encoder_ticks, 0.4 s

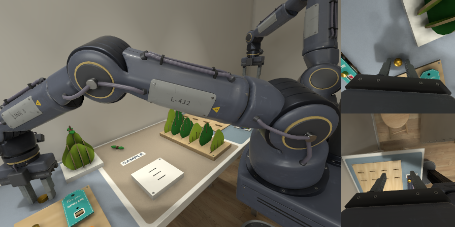R joints -15 11 -46 95 -11 67 -117, 380 -432 206, 0 -1 -100, -100 0 0, 67. L joints 42 57 3 40 -19 70 -66, 511 614 9, 0 0 -100, -49 -87 0, 39. Torso joints 505. Base. Camera -4 543 343, 72 -61 -32, -66 -74 -8
1878,2168,1523,3128,1927,2816,716,67,2525,2696,2087,2508,1834,2848,1302,39,505,0,0,2048

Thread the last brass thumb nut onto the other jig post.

1878,2168,1523,3128,1927,2816,716,67,2526,2694,2088,2512,1834,2845,1301,11,505,0,0,2048
